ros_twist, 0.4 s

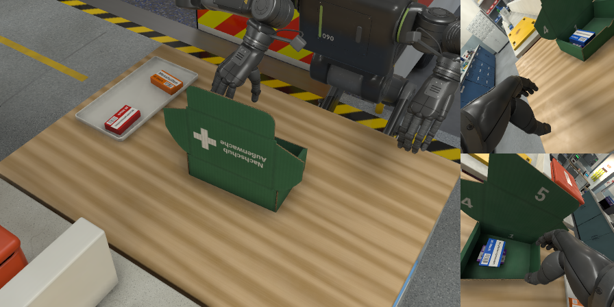R 544 -44 177, -3 2 -100, 95 -30 -3, 71, tips 15 7 126, 21 91 126, 4 95 125, -13 96 122, -27 96 106. L 383 311 152, 0 1 -100, -100 9 0, 81, tips 14 1 124, 21 -95 125, 4 -95 125, -12 -95 122, -28 -95 107. Base. Camera 1329 466 953, -58 -40 -71, -56 83 0

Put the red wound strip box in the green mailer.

right_twist: {linear: {x: 0.014, y: -0.205, z: -0.011}, angular: {x: 0.02, y: 0.04, z: -0.71}}
right_gripper: {position: 0.081}
right_thumb: {thumb_x: 0.000, thumb_y: -0.006, thumb_z: 0.000}
right_index: {index_x: 0.000, index_y: 0.003, index_z: -0.001}
right_middle: {middle_x: 0.000, middle_y: 0.000, middle_z: 0.000}
right_ring: {ring_x: 0.000, ring_y: 0.000, ring_z: 0.000}
right_little: {little_x: 0.000, little_y: 0.000, little_z: 0.000}
left_twist: {linear: {x: 0.000, y: 0.000, z: 0.000}, angular: {x: 0.00, y: 0.00, z: 0.00}}
left_gripper: {position: 0.081}
left_thumb: {thumb_x: 0.000, thumb_y: 0.000, thumb_z: 0.000}
left_index: {index_x: 0.000, index_y: 0.000, index_z: 0.000}
left_middle: {middle_x: 0.000, middle_y: 0.000, middle_z: 0.000}
left_ring: {ring_x: 0.000, ring_y: 0.000, ring_z: 0.000}
left_little: {little_x: 0.000, little_y: 0.000, little_z: 0.000}
cmd_vel: {linear: {x: 0.000, y: 0.000}, angular: {z: 0.000}}
